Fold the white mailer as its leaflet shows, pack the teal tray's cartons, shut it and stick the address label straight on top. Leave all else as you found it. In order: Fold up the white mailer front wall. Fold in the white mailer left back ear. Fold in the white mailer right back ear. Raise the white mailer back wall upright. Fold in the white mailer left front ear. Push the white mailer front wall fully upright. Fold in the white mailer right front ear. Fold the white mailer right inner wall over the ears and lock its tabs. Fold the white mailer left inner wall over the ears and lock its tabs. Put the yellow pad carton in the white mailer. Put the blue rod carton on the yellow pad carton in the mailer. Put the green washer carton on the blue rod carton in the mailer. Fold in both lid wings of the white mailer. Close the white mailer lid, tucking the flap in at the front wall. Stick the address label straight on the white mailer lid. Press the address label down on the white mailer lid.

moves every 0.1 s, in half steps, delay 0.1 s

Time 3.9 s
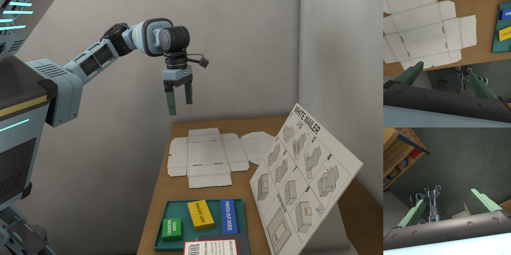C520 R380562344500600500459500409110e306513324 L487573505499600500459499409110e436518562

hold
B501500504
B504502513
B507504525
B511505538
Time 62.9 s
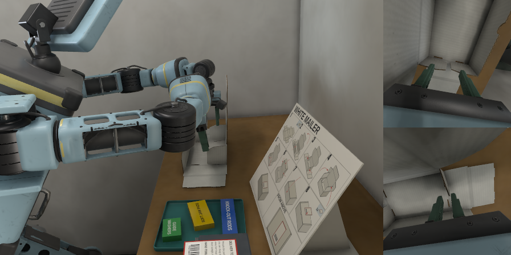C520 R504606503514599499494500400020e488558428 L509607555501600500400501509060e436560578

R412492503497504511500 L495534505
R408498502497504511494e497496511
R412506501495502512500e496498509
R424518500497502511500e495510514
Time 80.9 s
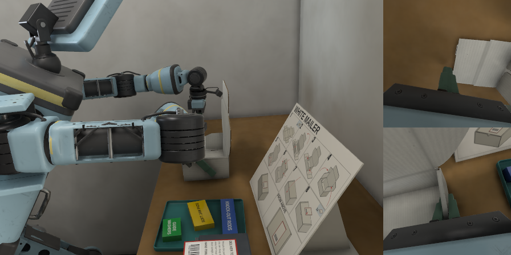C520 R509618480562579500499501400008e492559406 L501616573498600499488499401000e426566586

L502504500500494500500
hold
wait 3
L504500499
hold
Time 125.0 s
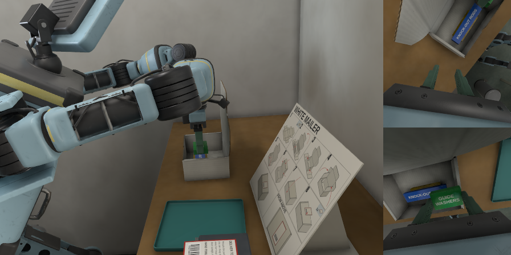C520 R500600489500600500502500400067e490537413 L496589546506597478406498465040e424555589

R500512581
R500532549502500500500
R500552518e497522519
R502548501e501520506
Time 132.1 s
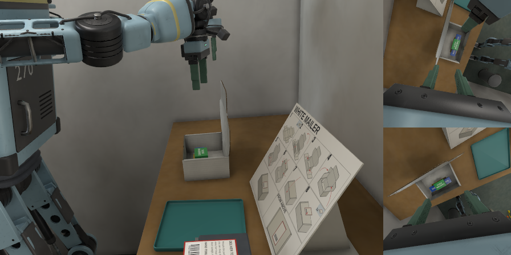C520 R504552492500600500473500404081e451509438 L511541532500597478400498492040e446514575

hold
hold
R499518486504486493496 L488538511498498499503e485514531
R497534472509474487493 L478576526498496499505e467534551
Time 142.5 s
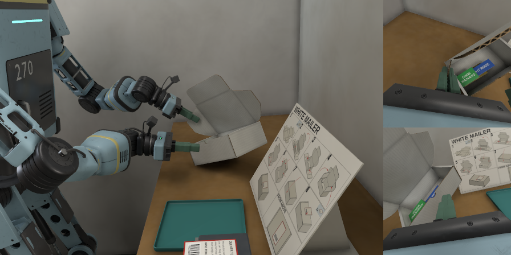C520 R500597481599515499499501400000e419571412 L500592530581559500502497400003e396574577

R502498493492490508510 L499520496502500501500
R502496485484480516508
R501494481480478519500 L503516503505508503500
R500494484480478519504 L506512515508516508500
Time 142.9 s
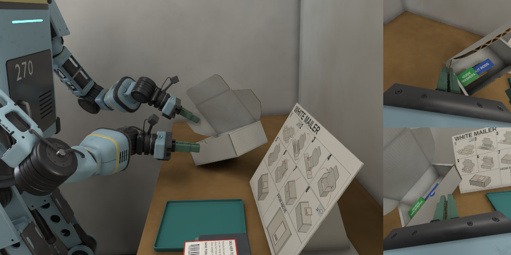C520 R500597480598520503504497400005e420569406 L500592530581558500502497400003e396575577

R499496486482478519500e522468449 L508510523511520510500
R499496486482476519506 L509508529511520510500
R500496484480476519500 L509506529511518510500
R498496484480478519503 L509504529511518512500
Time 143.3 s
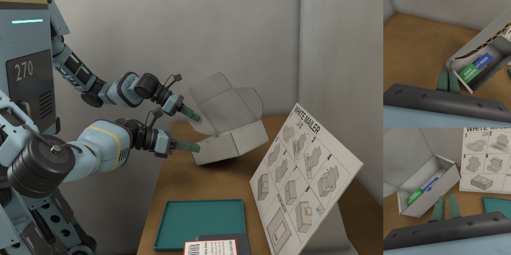C520 R500595476591537517525483405012e424563395 L501592533578561490487500401002e397569585

R496496484482478519500 L509502527513520511500
R496498483482478519503 L511500526513522509500
R496496483480478519500 L511500526511522510500
R496496483480478519503 L510498524511524510500
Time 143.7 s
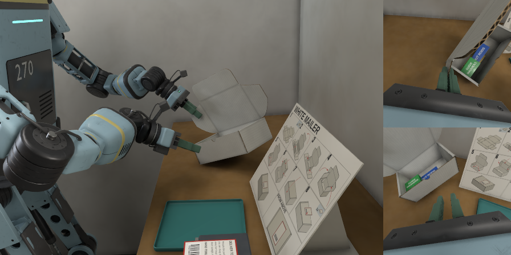C520 R499594472581553526544475414018e429554386 L503591538572567482471506404002e401562593

R496496483480478519500 L510498522513524509500
R495498481480478519503e526444479 L511498520512524507500
R495498479481478521500 L511496518510526508500
R495496481483478521503 L513496517510526508500
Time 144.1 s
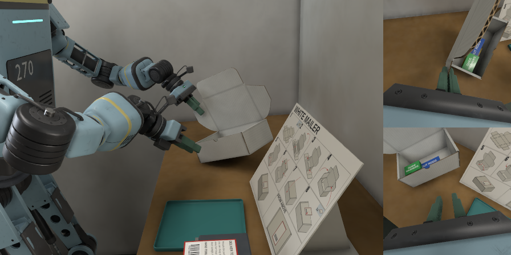C520 R498593468568568529561470427024e435542381 L505589541564572474454510412002e406554598

R495496481482478519500 L514496515510526508500
R495496481480476519503 L514494513510526508500
R497496480480476519500 L513494509510526508500
R497496480480478519508 L512494505508526506500
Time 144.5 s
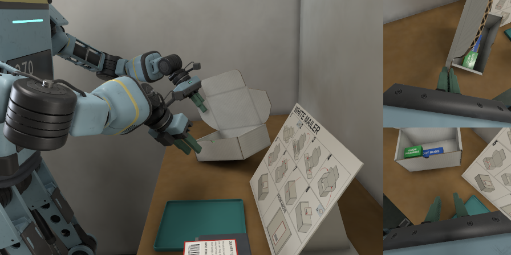C520 R497592464552580529577471443030e439532379 L508588544553578468437512424002e412548599

R499498480481478521500 L513494503508526506500
R498496484482480519500 L513494501507524504500
R500498490488488511500 L508496500503516503500
R499500496
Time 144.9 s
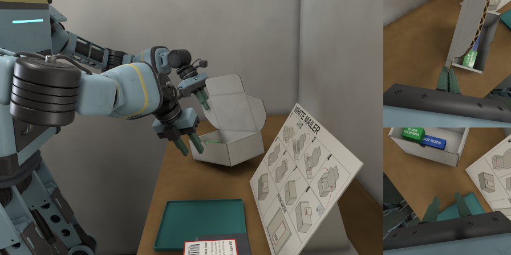C520 R497591460537590525588475459038e442524380 L511587545543583464424512437002e418544597

L500498500500500498500
R498500500500500500500
hold
R500502500 L500500500
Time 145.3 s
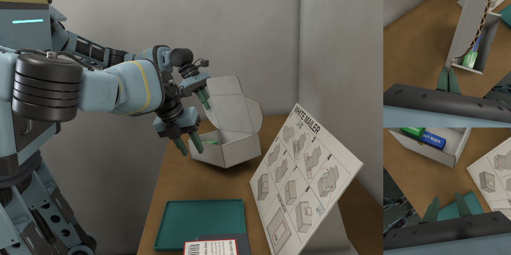C520 R496590459533592523590477463038e443523380 L511586545540584463421512440002e419544597

hold
R498502500
R498504500
hold
hold
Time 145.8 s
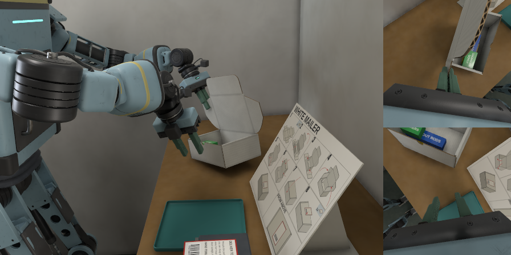C520 R496591459533592523590477463038e443523380 L511586545541584463421512440002e419544597

hold
R500498492492490508507 L506498499502512501500
R502496483484480516514 L514496497505526505500
R504494483482478519500 L516496492508530506500
R504496483480478519507 L515496492508530506500
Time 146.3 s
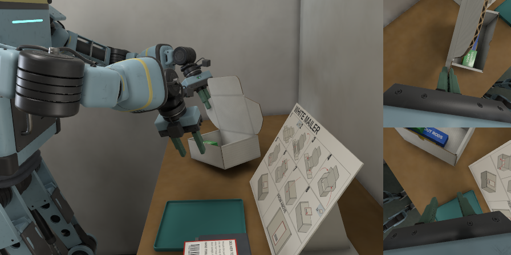C520 R496590457526595519594480471052e444521382 L513586544535586462415512448002e422543595

R504494483480478519500e518478533 L512496491505528505500
R503494481480478519508e516480533 L512496491505528505500
R505494480480478519500e515486535 L512496489505526505500
R506494482482478517500e513490536 L514498488505524505500
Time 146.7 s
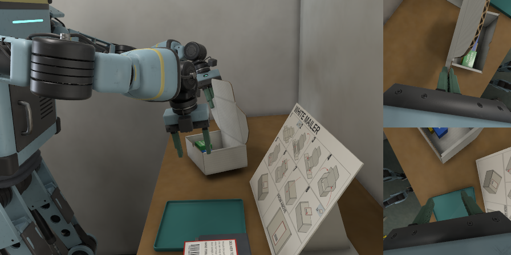C520 R497589453509599508599492490067e448517389 L516585542522589461405510469002e430539588

R501496489490488511500 L512498489505524505500
L510498489503522505500
L509498487503522505500
L509498487503520503500
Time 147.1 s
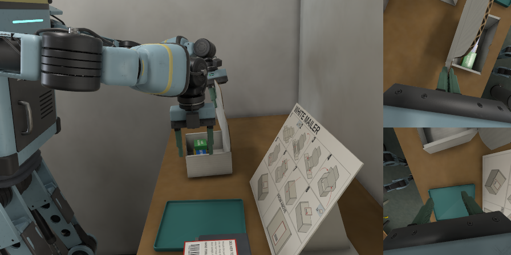C520 R498588451500600500600500500067e449515393 L518585540511592462401507487002e437535580

L508500490503518503500
L506500492503516503500
L504500493501514504500
L502500493503512503500
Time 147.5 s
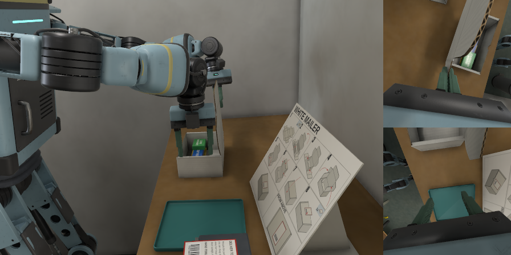C520 R498588451500600500600500500067e449515393 L520585538503593464400504502002e443531573

hold
L500500498502502501500
hold
hold
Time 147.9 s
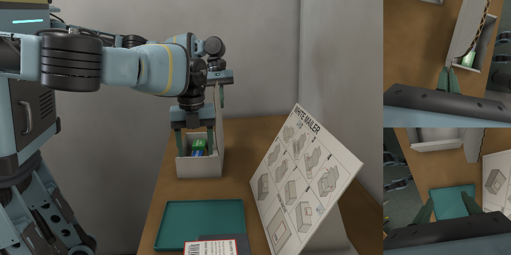C520 R498588451500600500600500500067e449516393 L520585537500593464400503507002e444530569

hold
hold
R500498500
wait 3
R510492498512498499497 L500500498
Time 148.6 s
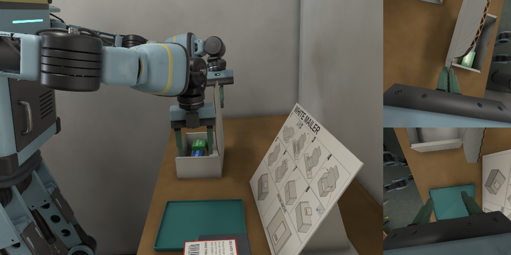C520 R498588451500600500600500500067e449515393 L520585537500593464400503507002e444530569

R520486497524500498494 L499500496502498501500
R523482494531502499500 L496500491
R521482495531500499500 L492500485502496500500
R523480494531500499500 L490500486502494500500
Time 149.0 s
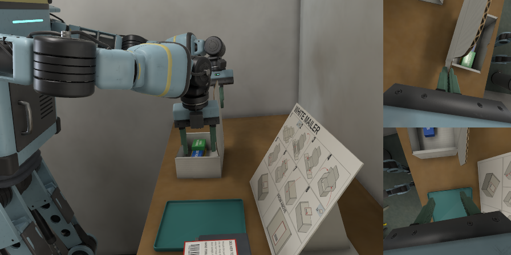C520 R501585450501599515600499500061e447517388 L520584536500594465400503506002e444530569

R522480497530500497495 L490500484502494501500
R522482497530500497500 L489502482500494502500
R522482499531500499500 L489502482500494500500
R521486501531500499500 L492500484502494500500
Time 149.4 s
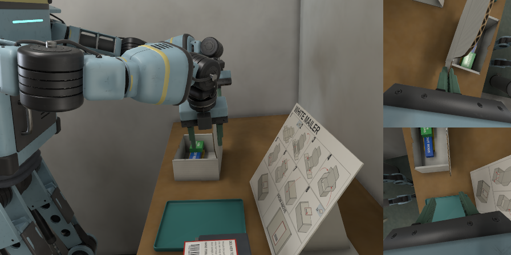C520 R506581449503594535600497499056e444520382 L518584533502594465400503502002e442533572

R520490505530502497500 L495500487502494501500
R521494509530502497500e493520496 L496500491
R519496512530500497500 L496500493
R518498514528500497500 L497500497
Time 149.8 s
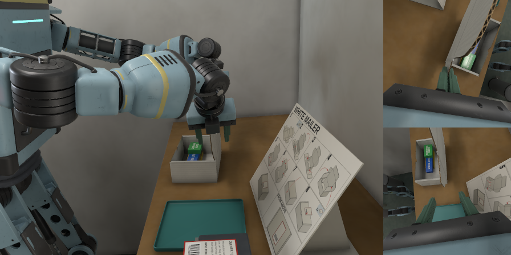C520 R510579450505583555600495498056e442525380 L517584529503593465400502498002e441534573

R516500515527500500500
R511500510518500500500
R503500503
hold
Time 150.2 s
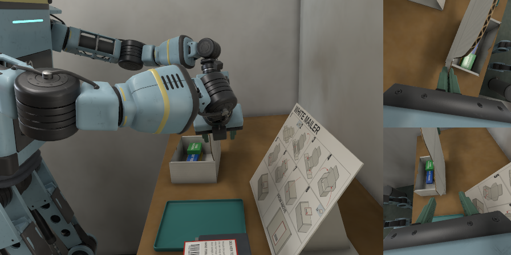C520 R514578453506569572600494497056e441530382 L516585529503594465400502498002e441534573

hold
R485506508498510500500 L500500500502498500520
R470512514499518502497 L500498502502498500534
R467516516500518502500 L500488508
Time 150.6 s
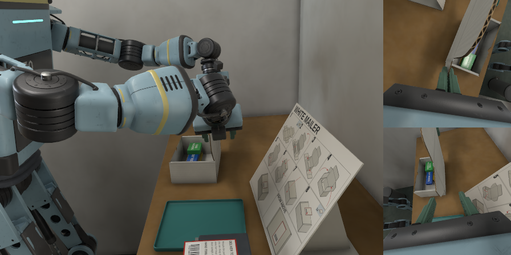C520 R513578453508569571600494494056e440530380 L516585529503594465400503497009e441535573

R476516518502514501495 L500474516500500500515
R489520523 L499458529
R500524525500502502494 L497448538500500502504
R504526526 L492446541e494472534
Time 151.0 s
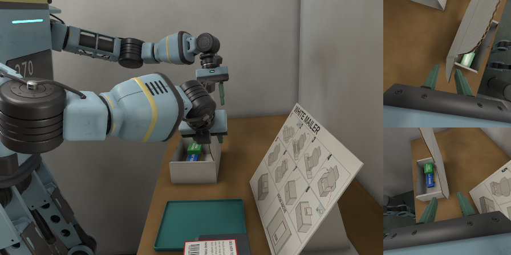C520 R508582457515569571599495484048e437533376 L516579532504594465400503497038e441532576

R506524523500500500494 L482452542500502500508e486478543
R503514514 L462474538
R501502504500500500494 L447496528502502500503
L445522501507502502500
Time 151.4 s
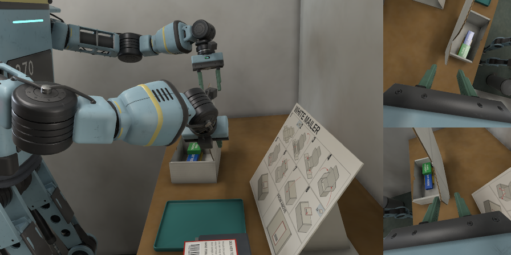C520 R509587462515569571599496483036e438535381 L512569541503594466400503498050e437529585

R500500500500500500494 L452538475511504503503
L458550457512506505500
R500500500500500500494 L461554450514508505503
L465552449513508503500
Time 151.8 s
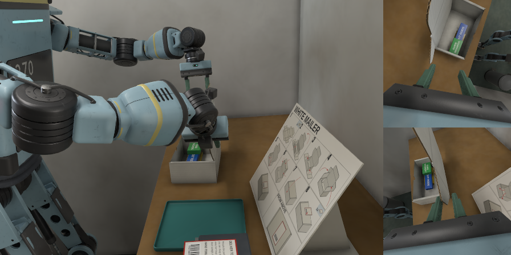C520 R509587462515569571599496483024e438535381 L501577538500596472400501500056e433534589

R500500500500500500494 L470550446513506503500
L479548439513506503500
R500500498500500500496 L486546435514508505500
L491542432514506505500
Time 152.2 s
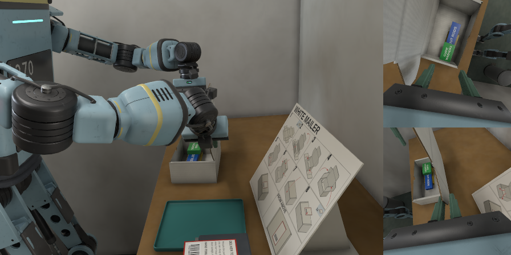C520 R509587462515569571599496483012e438535381 L494587527498598481400498505059e434539582

R500500500500500500497 L497538431513506503500
L499538436513506503500
L498540443513506503500
R500500500 L498542457513508503500
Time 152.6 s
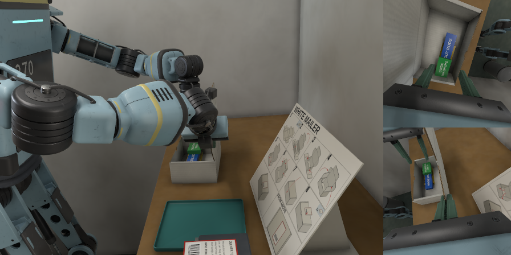C520 R509587462515569571599496484002e438535381 L492597511493600493401494510059e440542567

R500500500500500500497 L498540474511506503500
L500526490506504500500
hold
R500500500500500500504 L500500500500500500500
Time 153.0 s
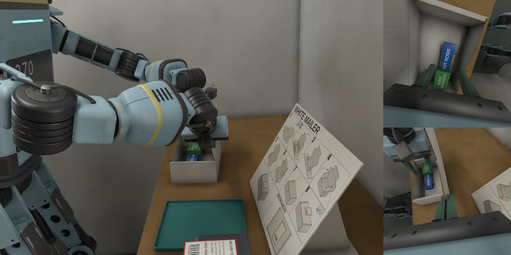C520 R509587462515569571599496484002e438535381 L492605504491600501401491514059e442543557

hold
hold
hold
hold
L500514500
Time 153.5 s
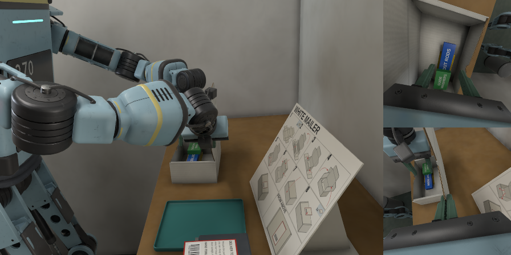C520 R509587462515569571599496484002e438535380 L492605504491600501401491514059e442543557

L500530500
L498534499
L498532500
L500528500
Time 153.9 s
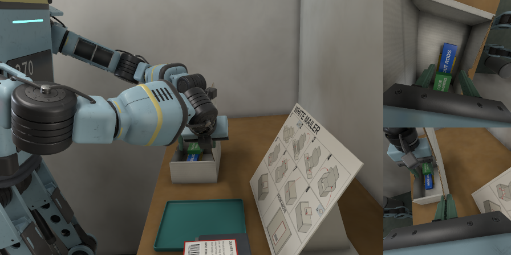C520 R509587462515569571599496484002e438535380 L492610504491600501401491514059e441545556

L500526500
L500526500
L500528500
L500528500
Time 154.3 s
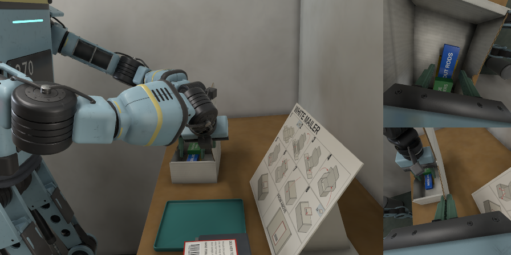C520 R509587462515569571599496484002e438535380 L492616504491600501401491514059e440547554

L500524500500498498497e499502494
L500514500500500494500e498500507
L500504502500500490497
L498502500498500490500
